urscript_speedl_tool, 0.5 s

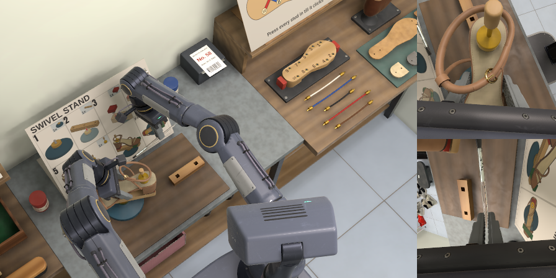R -88 1660 916, 29 92 -26, -63 39 67, 5. L -181 1665 735, 49 86 11, 23 0 -97, 52. Base. Camera 2590, 4 88 48, 100 -4 0

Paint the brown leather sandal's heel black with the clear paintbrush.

speedl(in_tool([0.012, -0.004, 0.003, 0.02, 0.05, 0.01]), a=5) # right
rq_move(255) # right
speedl(in_tool([0.000, 0.000, 0.000, 0.00, 0.00, 0.00]), a=5) # left
rq_move(180) # left
set_base([0.000, 0.000, 0.000])
